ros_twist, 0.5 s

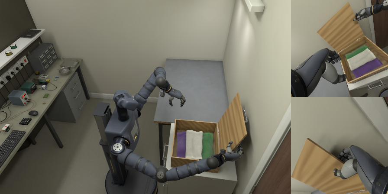R 814 -69 347, 20 98 -6, 95 -21 -21, 36, tips 15 21 124, 21 71 126, 4 73 125, -13 73 122, -27 75 109. L 412 137 438, 4 0 -100, -99 -10 -3, 53, tips 15 -13 124, 21 -80 125, 4 -81 125, -13 -80 122, -27 -83 109. Base. Camera 521 -973 1517, -22 71 -67, 97 23 -7

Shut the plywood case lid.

right_twist: {linear: {x: 0.000, y: 0.000, z: 0.000}, angular: {x: 0.00, y: 0.00, z: 0.00}}
right_gripper: {position: 0.018}
right_thumb: {thumb_x: 0.000, thumb_y: 0.013, thumb_z: 0.000}
right_index: {index_x: 0.000, index_y: -0.019, index_z: 0.000}
right_middle: {middle_x: 0.000, middle_y: -0.016, middle_z: 0.000}
right_ring: {ring_x: 0.000, ring_y: -0.019, ring_z: 0.000}
right_little: {little_x: 0.000, little_y: -0.016, little_z: 0.000}
left_twist: {linear: {x: 0.000, y: 0.000, z: 0.000}, angular: {x: 0.00, y: 0.00, z: 0.00}}
left_gripper: {position: 0.053}
left_thumb: {thumb_x: 0.000, thumb_y: 0.000, thumb_z: 0.000}
left_index: {index_x: 0.000, index_y: 0.000, index_z: 0.000}
left_middle: {middle_x: 0.000, middle_y: 0.000, middle_z: 0.000}
left_ring: {ring_x: 0.000, ring_y: 0.000, ring_z: 0.000}
left_little: {little_x: 0.000, little_y: 0.000, little_z: 0.000}
cmd_vel: {linear: {x: 0.000, y: 0.000}, angular: {z: 0.000}}
